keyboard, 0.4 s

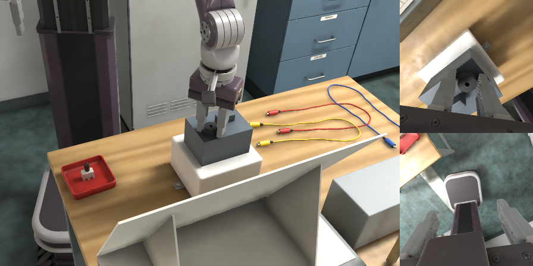R -410 485 900, 0 100 1, -100 0 -8, 94. L 64 598 737, 0 100 0, -92 0 38, 33. Camera 777, 4 64 77, 100 -7 0

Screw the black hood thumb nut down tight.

R> a1 L> a1 q16 x33
